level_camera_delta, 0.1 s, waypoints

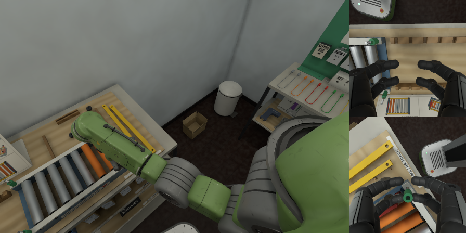R -194 667 300, 25 97 3, 16 -1 -99, 12, tips 18 -14 131, 18 14 131, -18 14 130, -18 -14 131. L -604 618 18, 0 100 0, -78 0 -63, 32, tips 19 24 131, 18 -23 131, -18 -24 131, -18 24 130. Base. Head -26 52. Camera 1647, 0 79 62, 100 0 0

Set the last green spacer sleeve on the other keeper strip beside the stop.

R500520500501499499499t500501500i500501500m500495498r500504498 L501500500500500500501t500500500i500500500m500500500r500500500 B500500500 E501500
